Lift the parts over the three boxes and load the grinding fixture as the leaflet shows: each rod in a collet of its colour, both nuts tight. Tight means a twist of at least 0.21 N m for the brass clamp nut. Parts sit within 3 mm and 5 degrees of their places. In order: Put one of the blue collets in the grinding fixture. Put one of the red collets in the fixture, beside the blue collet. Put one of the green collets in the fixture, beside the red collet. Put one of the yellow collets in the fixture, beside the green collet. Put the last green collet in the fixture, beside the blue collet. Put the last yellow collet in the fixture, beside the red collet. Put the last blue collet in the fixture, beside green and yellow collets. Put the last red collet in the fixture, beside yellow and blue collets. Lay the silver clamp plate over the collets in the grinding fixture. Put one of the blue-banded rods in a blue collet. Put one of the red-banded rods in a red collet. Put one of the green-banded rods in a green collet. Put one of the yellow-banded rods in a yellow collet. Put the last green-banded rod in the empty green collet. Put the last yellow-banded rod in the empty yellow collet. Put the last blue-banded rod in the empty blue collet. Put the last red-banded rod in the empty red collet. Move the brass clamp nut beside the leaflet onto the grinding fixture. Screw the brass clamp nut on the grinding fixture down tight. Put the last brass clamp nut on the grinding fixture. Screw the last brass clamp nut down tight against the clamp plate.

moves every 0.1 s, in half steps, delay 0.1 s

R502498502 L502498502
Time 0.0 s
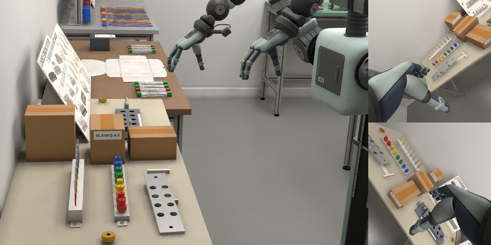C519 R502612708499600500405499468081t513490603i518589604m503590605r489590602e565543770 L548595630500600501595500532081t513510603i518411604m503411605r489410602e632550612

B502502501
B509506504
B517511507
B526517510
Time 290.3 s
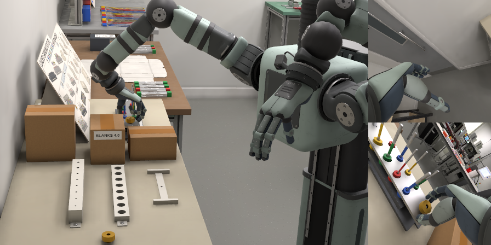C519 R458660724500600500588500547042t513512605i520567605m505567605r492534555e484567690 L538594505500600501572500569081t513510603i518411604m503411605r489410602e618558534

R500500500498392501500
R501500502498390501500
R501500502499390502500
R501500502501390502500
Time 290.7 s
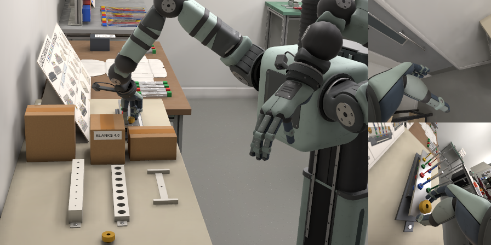C519 R458660724500600500526500596042t513512605i520567605m505567605r492534555e490557680 L538594505500600501572500569081t513510603i518411604m503411605r489410602e618558534

R499498502501390502500
R499498502498392501500
R501502502498396501500e520480548
R501502502498400501500e508496535
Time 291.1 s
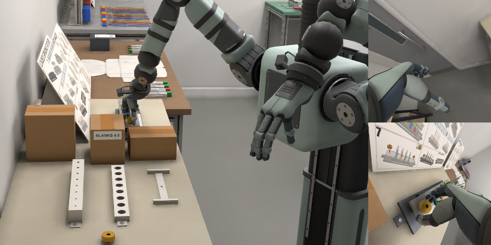C519 R458660724500600500448500585042t513512605i520567605m505567605r492534555e496550684 L538594505500600501572500569081t513510603i518411604m503411605r489410602e618558534

R498498501501402502500e496508537
R498498501501402502500e487520548
R499498502498400501500e490526574
R499498504498396501500
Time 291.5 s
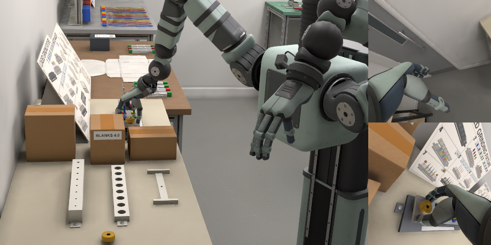C519 R458660724500600501405500530042t513512605i520567605m505567605r492534555e496551693 L538594505500600501572500569081t513510603i518411604m503411605r489410602e618558534

R501498504498392501500
R502500501498390501500
R502498499498388501500
R502498499500388500500
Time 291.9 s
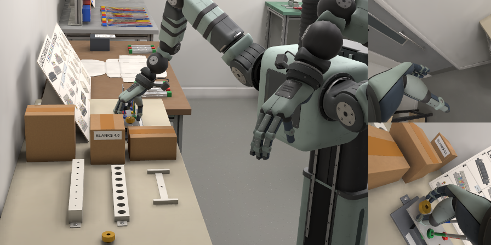C519 R458660724500600500407500464042t513512605i520567605m505567605r492534555e496557710 L538594505500600501572500569081t513510603i518411604m503411605r489410602e618558534

R504500501500390500500
R504500501500392500500e490552538
R504498501499390498500e497550540
R504496501499390498500e495548535
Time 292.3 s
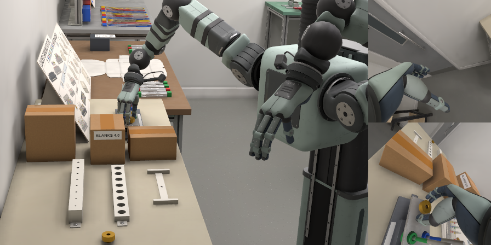C519 R458660724500600501473501404042t513512605i520567605m505567605r492534555e494568719 L538594505500600501572500569081t513510603i518411604m503411605r489410602e618558534

R505496503500392500500
R504498501500392500500
R504498501500392500500e472532477
R502498501499394498500e468514453
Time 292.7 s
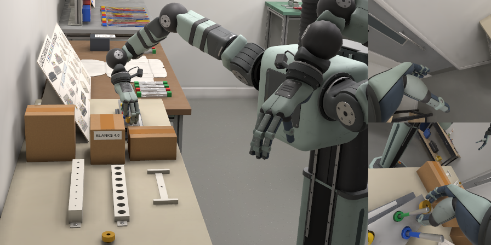C519 R458660724499600500552501415042t513512605i520567605m505567605r492534555e491578723 L538594505500600500572500569081t513510603i518411604m503411605r489410602e618558534

R504496499499422498500
R503496497500464500500
hold
hold
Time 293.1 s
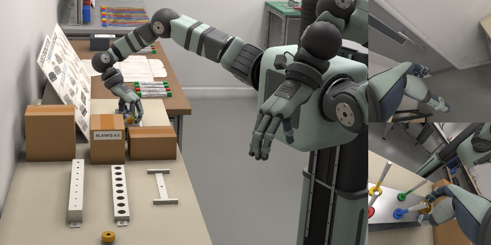C519 R458660724500600500589500454042t513512605i520567605m505567605r492534555e486580716 L538594505500600501572500569081t513510603i518411604m503411605r489410602e618558534

R504500501t500501500i500499500m500499500
Rt500504500i500496500m500496500
Rt500505500i500495500m500495500
Rt500505500i500495500m500495500
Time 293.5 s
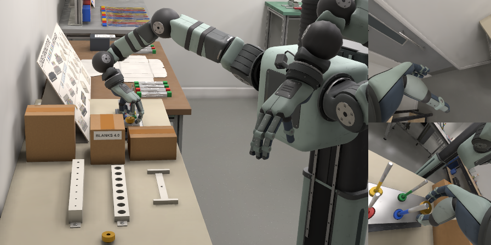C519 R458660724499600500589501454042t513512605i520566605m505566605r492534555e486580715 L538594505500600500572500569081t513510603i518411604m503411605r489410602e618558534

Rt500505500i500495500m500495500
Rt500505500i500495500m500495500
Rt500504500i500495500m500495500
Rt500505500i500495500m500495500
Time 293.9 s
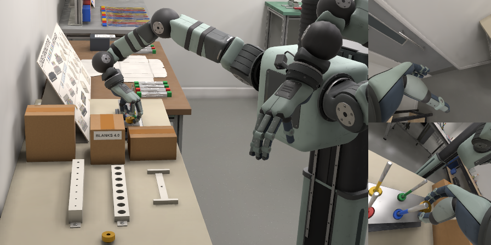C519 R458660724499600500589501454029t513518605i520560605m505560605r492534555e486580715 L538594505500600501572500569081t513510603i518411604m503411605r489410602e618558534

Rt500500499i500495500m500499500
Rt500505499i500498500m500498499
Rt501509498i499497499m500496498r500500498
Rt501511498m500495498
Ri499496498r500500497
hold
Rr500500498
Rm500495498r500500498
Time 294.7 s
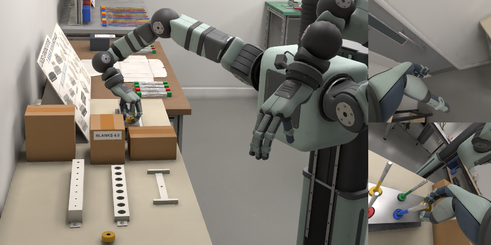C519 R458660724499600500589500454024t513520605i520556605m505557605r492534552e486580715 L538594505500600501572500569081t513510603i518411604m503411605r489410602e618558534

Rr500500498
Rt501510498i499495499r500500498
Rr500500498
Rr500500498
Rm500494498r500501498
Rt501511497
R504498499
Rr499501499
Ri500494499
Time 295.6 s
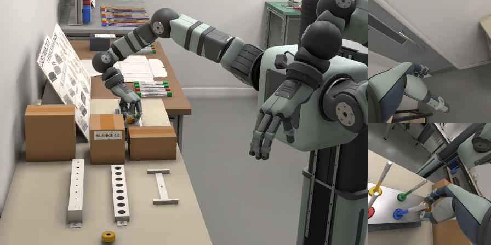C519 R458660724499600500589501454023t513521604i520556605m506557605r492535547e486580715 L538594505500600501572500569081t513510603i518411604m503411605r489410602e618558534

Rt501512497m499494498
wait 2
R503496497
R503498497500514500500
R503498497500554500500
R504498499500592500500
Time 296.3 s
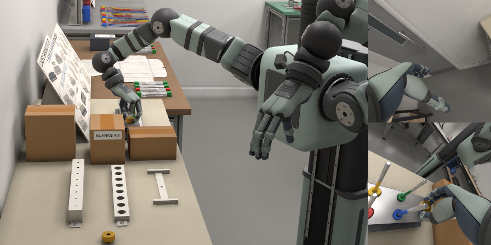C519 R458660724500600500587500451023t513520604i521556605m505556605r491536547e486580716 L538594505500600501572500569081t513510603i518411604m503411605r489410602e618558534

R504498499500608500500
R501498498500610500500
R501498498500610500500
R501498498502608501500
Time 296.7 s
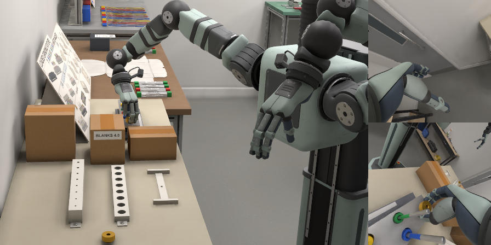C519 R458660724500600500531500405023t512520604i521556605m505556605r491536547e495574725 L538594506500600500572500569081t513510603i518411604m503411605r489410602e618558534

R501500498502608501500
R501500498501610502500e511450468
R500500500500610500500e499456454
R500500500500610500500e491460440
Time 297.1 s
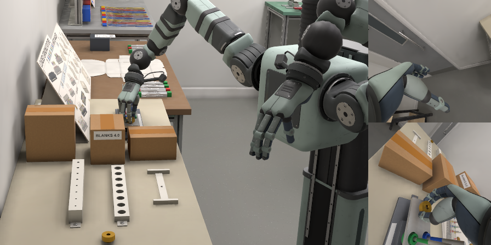C519 R458660724500600500453500412023t512520604i521555605m505556605r491536547e500562722 L538594505500600501572500569081t513510603i518411604m503411605r489410602e618558534

R500500500502610501500
R501500502502608499500
R501500502500606500500
R501502502500604500500t503513497i498495498
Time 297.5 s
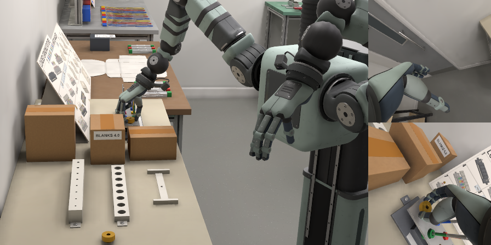C519 R458660724500600500403500474023t512520604i521555605m505556605r491536547e500554710 L538594505500600501572500569081t513510603i518411604m503411605r489410602e618558534

R502502501502600499500e481486397
R502502501502594499500e491488417
R502502501500592500500e500492448
R502500501500596500500e492504450
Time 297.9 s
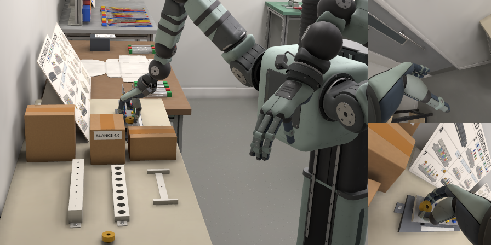C519 R458660724500600500411500545023t513521604i520556605m505557605r491536547e497549692 L538594505500600501572500569081t513510603i518411604m503411605r489410602e618558534

R502500501500598500500
R502500501502606499500
R502500501502612499500
R502500501502612499500t500511498i499492499
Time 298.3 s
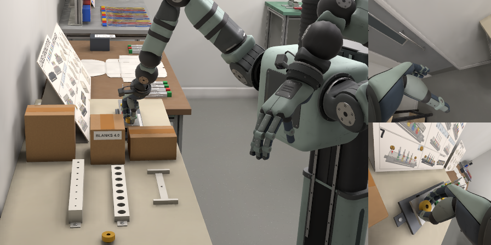C519 R458660724500600500463500593023t514521604i520557605m505557605r491536547e495552680 L538594505500600501572500569081t513510603i518411604m503411605r489410602e618558534

R504500501500610500500
R504498501500610500500
R504498499500610500500
R504498499500610500500
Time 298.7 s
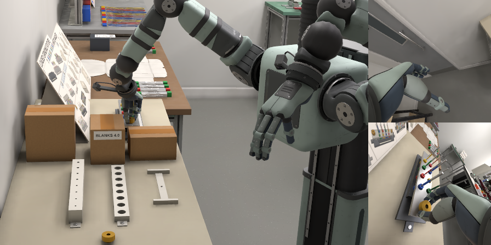C519 R458660724500600500543500590023t514521605i520556606m505556605r491536547e489559680 L538594505500600501572500569081t513510603i518411604m503411605r489410602e618558534

R506498498500610500500t499512497m501495499
R505498496500610500500
R503498497500610500500t499510498i499494498m500496499
R503498497500610500500t499508498i499495498m500496499
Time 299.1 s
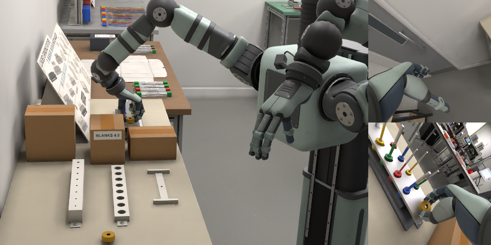C519 R458660724499600501595500531023t513521605i520556606m506557605r491536547e484568692 L538594505500600501572500569081t513510603i518411604m503411605r489410602e618558534

R503498497498608501500t500510498i499494498
R503498497498608501500t500509498i499495499
R503498497500588500500t500510498i498494499
R503498497500546500500t500512497i498494498
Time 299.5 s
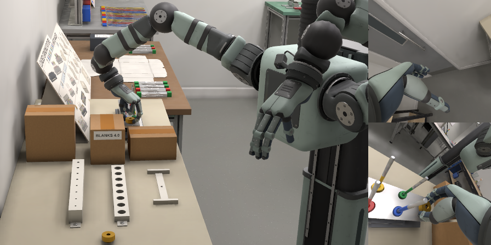C519 R458660724500600500588501452023t513520605i521556605m506557606r491536547e486576713 L538594505500600501572500569081t513510603i518411604m503411605r489410602e618558534

Rt500513497m500495498
Rt501513497i499494498
hold
Rt500507498i499497499m500498499
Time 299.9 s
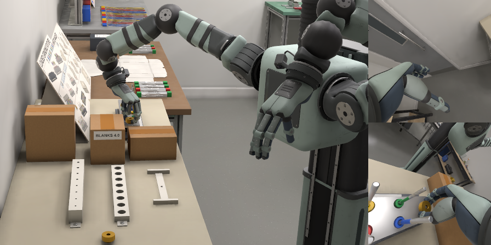C519 R458660724500600500576500435023t513520605i520556605m506556605r491536547e489577719 L538594505500600501572500569081t513510603i518411604m503411605r489410602e618558534

Rt499501500i500499500m500500501
Rt499500500i500501500m500501500
Rt499500500m500501500
Rt499500500i500501500m500502500
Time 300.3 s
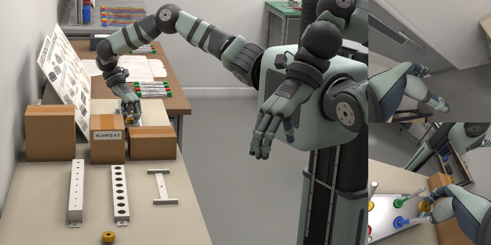C519 R458660724500600500576500435026t513518605i520557605m506557606r491536547e489577719 L538594505500600501572500569081t513510603i518411604m503411605r489410602e618558534

R502498501500500500500t500499500i500501500m500502500
Rt500496500i500504500m500505500
Rt500493499i500508500m500508500r500499504
Rt500494500i500508500r501498505
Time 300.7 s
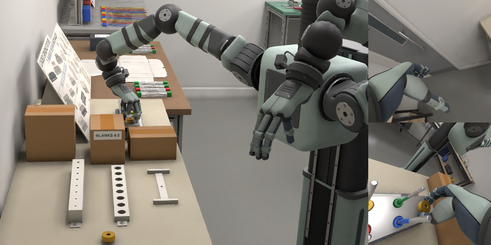C519 R458660724500600500576500435032t513516605i520560605m506560605r491536547e489577719 L538594505500600501572500569081t513510603i518411604m503411605r489410602e618558534

R504498499t500497500r501498506
Rr500499505
Rm499501500
Rr500500502
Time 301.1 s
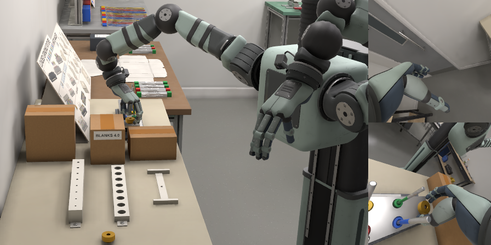C519 R458660724500600500576500435042t512511605i520566605m506566606r492534554e489577719 L538594505500600501572500569081t513510603i518411604m503411605r489410602e618558534

hold
R502498501500480500500
R502498501500436500500
R501498498500402500500
R503498495500392500500
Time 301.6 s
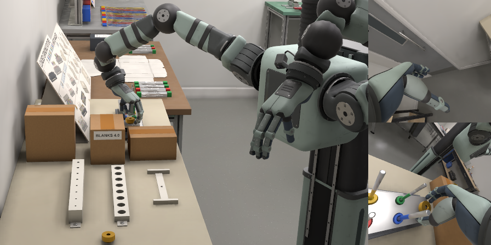C519 R458660724500600500588500452042t512512605i520566605m505567606r492534555e486576712 L538594506500600500572500569081t513510603i518411604m503411605r489410602e618558534

R504498499500392500500
R504498501500390500500
R503498503500390500500
R502498501498392501500
